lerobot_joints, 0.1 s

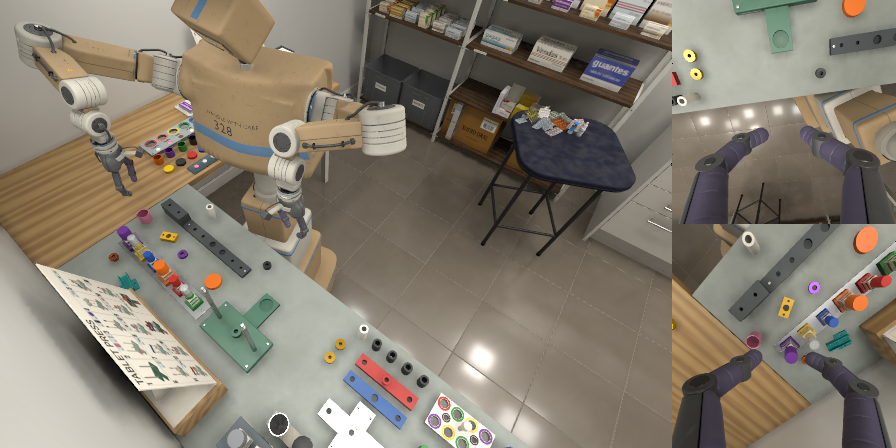R joints 128 48 -119 131 -74 18 144, 303 -305 286, 1 0 -100, 90 43 1, 45, tips 0 -31 146, 0 30 147. L joints 128 36 -113 134 -70 22 -110, 290 240 303, 0 0 -100, -43 -90 0, 32, tips 0 25 146, 0 -24 146. Torso joints 618. Base. Camera 795 511 1081, -58 -17 -80, -33 94 4
{"right_j1.pos": 128.3, "right_j2.pos": 48.1, "right_j3.pos": -119.2, "right_j4.pos": 131.5, "right_j5.pos": -73.8, "right_j6.pos": 17.9, "right_j7.pos": 144.0, "right_grip.pos": 36, "right_thumb_x.pos": 0.0, "right_thumb_y.pos": -31.1, "right_thumb_z.pos": 146.1, "right_index_x.pos": 0.0, "right_index_y.pos": 30.4, "right_index_z.pos": 146.6, "left_j1.pos": 128.0, "left_j2.pos": 36.4, "left_j3.pos": -112.6, "left_j4.pos": 133.7, "left_j5.pos": -70.0, "left_j6.pos": 22.2, "left_j7.pos": -110.5, "left_grip.pos": 26, "left_thumb_x.pos": 0.0, "left_thumb_y.pos": 24.8, "left_thumb_z.pos": 145.5, "left_index_x.pos": 0.0, "left_index_y.pos": -23.9, "left_index_z.pos": 146.3, "t1.pos": 618.4, "forward.pos": 0.0, "left.pos": 0.0, "turn_left.pos": 0.0}

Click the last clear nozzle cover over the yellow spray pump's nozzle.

{"right_j1.pos": 132.1, "right_j2.pos": 48.1, "right_j3.pos": -119.9, "right_j4.pos": 133.4, "right_j5.pos": -73.4, "right_j6.pos": 21.4, "right_j7.pos": 145.6, "right_grip.pos": 36, "right_thumb_x.pos": 0.0, "right_thumb_y.pos": -31.2, "right_thumb_z.pos": 146.0, "right_index_x.pos": 0.0, "right_index_y.pos": 30.2, "right_index_z.pos": 146.6, "left_j1.pos": 127.9, "left_j2.pos": 36.4, "left_j3.pos": -112.7, "left_j4.pos": 133.6, "left_j5.pos": -70.0, "left_j6.pos": 22.0, "left_j7.pos": -110.6, "left_grip.pos": 26, "left_thumb_x.pos": 0.0, "left_thumb_y.pos": 24.0, "left_thumb_z.pos": 145.5, "left_index_x.pos": 0.0, "left_index_y.pos": -23.4, "left_index_z.pos": 146.1, "t1.pos": 619.0, "forward.pos": 0.0, "left.pos": 0.0, "turn_left.pos": 0.0}
